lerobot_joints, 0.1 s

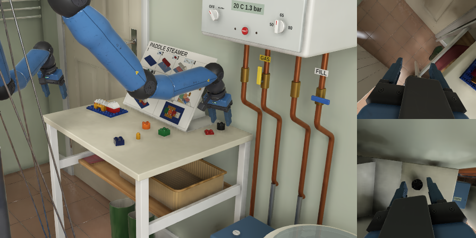R joints 14 33 60 7 -72 -18, 699 -348 37, 39 2 -92, 5 -100 0, 53. L joints 21 8 100 0 -88 -1, 526 383 42, 32 12 -94, 33 -94 -1, 72. Torso joints 678. Base. Camera -801 -1161 677, 78 52 -35, 56 -82 2
{"right_j1.pos": 14.4, "right_j2.pos": 33.3, "right_j3.pos": 60.3, "right_j4.pos": 7.1, "right_j5.pos": -71.7, "right_j6.pos": -18.2, "right_grip.pos": 57, "left_j1.pos": 20.6, "left_j2.pos": 8.1, "left_j3.pos": 100.2, "left_j4.pos": 0.1, "left_j5.pos": -88.5, "left_j6.pos": -1.4, "left_grip.pos": 77, "t1.pos": 678.4, "forward.pos": 0.0, "left.pos": 0.0, "turn_left.pos": 0.0}

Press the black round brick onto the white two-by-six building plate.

{"right_j1.pos": 14.2, "right_j2.pos": 34.4, "right_j3.pos": 56.3, "right_j4.pos": 7.1, "right_j5.pos": -68.7, "right_j6.pos": -18.4, "right_grip.pos": 57, "left_j1.pos": 20.6, "left_j2.pos": 8.0, "left_j3.pos": 100.2, "left_j4.pos": 0.1, "left_j5.pos": -88.5, "left_j6.pos": -1.4, "left_grip.pos": 77, "t1.pos": 678.4, "forward.pos": 0.1, "left.pos": 0.0, "turn_left.pos": 0.0}
